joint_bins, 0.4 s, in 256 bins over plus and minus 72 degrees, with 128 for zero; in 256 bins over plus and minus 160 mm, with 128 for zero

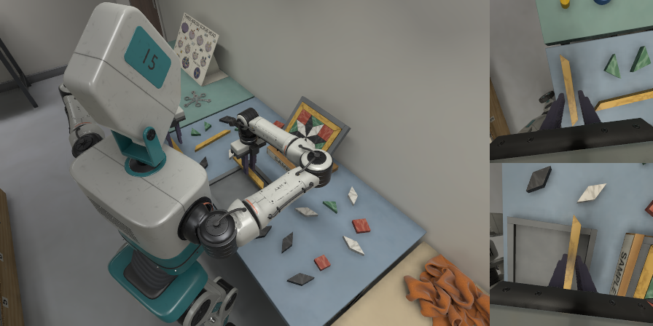R joints 94 22 -95 98 -87 86 6, 438 -55 72, 1 0 -100, 94 -35 1, 20. L joints 105 68 -112 114 92 -80 114, 402 327 47, 0 0 -100, 94 -35 0, 35. Torso joints 357. Camera -171 -483 927, 54 40 -74, 57 -82 -2

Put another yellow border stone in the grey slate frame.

129 130 127 164 126 126 162 29 127 128 128 128 127 129 128 69 131
